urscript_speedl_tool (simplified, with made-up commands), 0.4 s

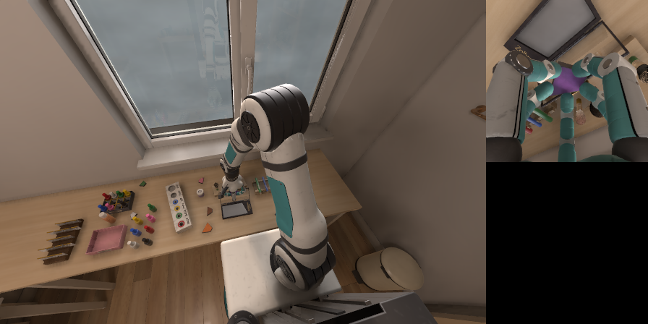R -50 778 426, 1 100 0, -12 0 99, 33, tips 0 -24 144, 23 -8 144, 14 20 144, -14 19 144, -24 -9 145. Base. Camera 907, 0 77 63, 100 0 0

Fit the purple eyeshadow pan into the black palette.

speedl(in_tool([0.095, -0.094, 0.107, -0.02, 0.00, 1.11]), a=5)
rq_move(226)
set_thumb([0.000, 0.000, 0.000])
set_index([0.000, 0.000, 0.000])
set_middle([0.000, 0.000, 0.000])
set_ring([0.000, 0.000, 0.000])
set_little([0.000, 0.000, 0.000])
set_base([0.000, 0.000, 0.000])
